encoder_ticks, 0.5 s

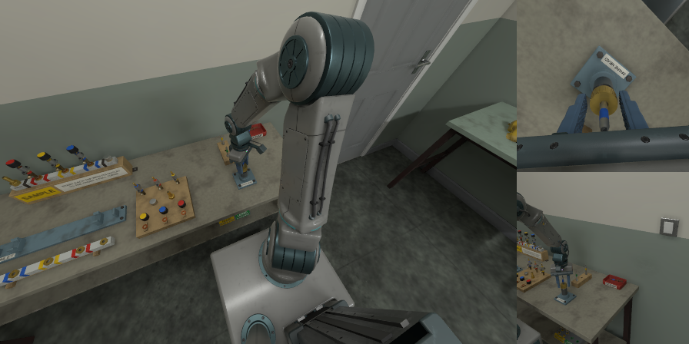R joints 33 18 37 128 -16 40 -29, 434 -1 93, -1 1 -100, -69 72 1, 43. Torso joints 511. Camera -9 121 663, 55 -24 -80, -40 -92 0
2422,2248,2466,3500,1869,2502,1722,43,511

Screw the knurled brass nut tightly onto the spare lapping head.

2578,2306,2660,3497,1743,2539,1051,43,510
